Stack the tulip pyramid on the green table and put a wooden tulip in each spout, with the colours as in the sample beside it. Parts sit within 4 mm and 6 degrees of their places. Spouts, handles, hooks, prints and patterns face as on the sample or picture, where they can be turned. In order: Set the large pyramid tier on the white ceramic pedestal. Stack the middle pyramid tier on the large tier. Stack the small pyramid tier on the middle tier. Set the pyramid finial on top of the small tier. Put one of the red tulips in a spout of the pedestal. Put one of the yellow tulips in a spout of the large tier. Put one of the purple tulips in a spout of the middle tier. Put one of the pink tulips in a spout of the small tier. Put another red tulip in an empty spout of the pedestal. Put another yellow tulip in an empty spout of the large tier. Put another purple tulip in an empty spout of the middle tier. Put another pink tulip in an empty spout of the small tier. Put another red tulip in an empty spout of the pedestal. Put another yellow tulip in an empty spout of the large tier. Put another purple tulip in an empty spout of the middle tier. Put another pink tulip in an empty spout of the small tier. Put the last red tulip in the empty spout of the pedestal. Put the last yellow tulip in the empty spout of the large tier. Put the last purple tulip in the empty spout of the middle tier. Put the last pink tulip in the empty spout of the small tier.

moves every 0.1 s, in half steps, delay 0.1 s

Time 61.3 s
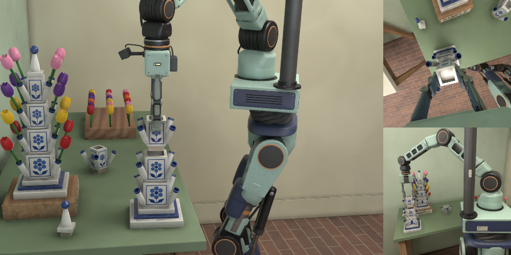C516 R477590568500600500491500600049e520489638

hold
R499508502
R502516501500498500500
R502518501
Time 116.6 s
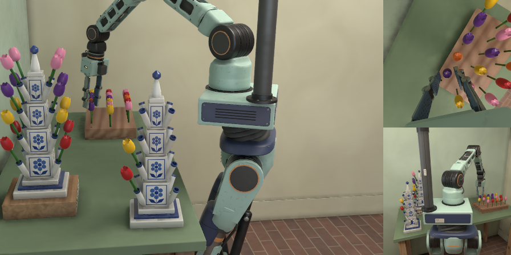C516 R405625751486598510558500581042e472507700

hold
hold
R499500502500500500460
R499500502500500500460
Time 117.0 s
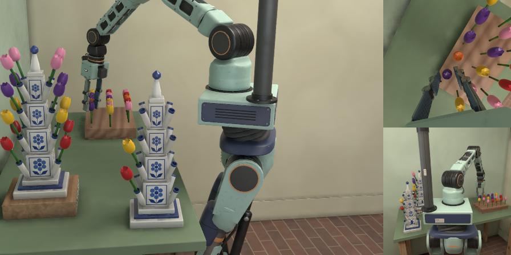C516 R405628751486598510558500581042e472508700

R500500500500500500460
hold
hold
hold
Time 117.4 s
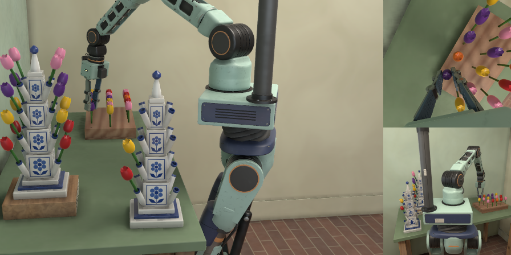C516 R405628751486598510558500581025e472508700

hold
hold
R500482500
R500460500
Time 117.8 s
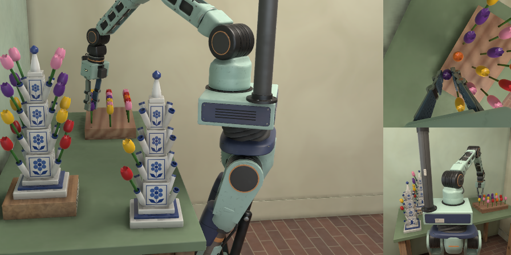C516 R405628751486598510558500581025e472508700

R499432497
R502418494
R506412473501496498500
R512424447501490496500
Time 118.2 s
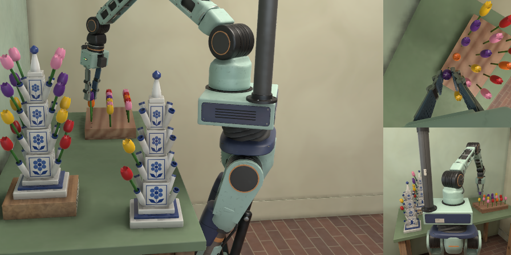C516 R405615750485598511558500581024e475500697

R516440424503486492500
R521454410505484493500
R525464400505484493500
R525470400503484492500
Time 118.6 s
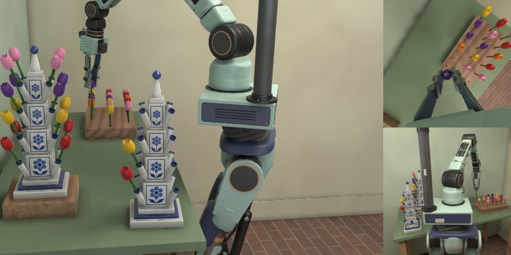C516 R408601735487598512550496586024e480486686

R523474399501484491500
R524478398501484491500e527462450
R525478396503484492500e530464450
R524478398503484492500
